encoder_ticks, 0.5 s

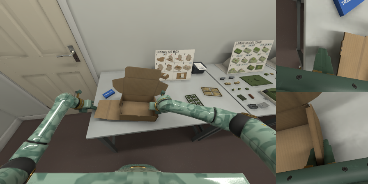R joints 54 33 -81 101 54 -79 97, 484 -112 824, 43 12 -90, 1 -99 -13, 9. L joints 16 33 -8 93 79 -91 35, 484 308 824, 32 -35 -88, -5 -93 35, 0. Torso joints 365. Base. Head 0 49. Camera 134 1 1400, 66 0 -75, 0 -100 0
2660,2429,1132,3199,2660,1147,3150,9,2228,2424,1953,3106,2946,1017,2448,0,365,0,0,2048,2049,2602

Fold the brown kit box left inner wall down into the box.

2658,2426,1129,3197,2648,1145,3155,7,2285,2438,1903,3227,2983,882,2637,0,364,0,0,2048,2050,2602
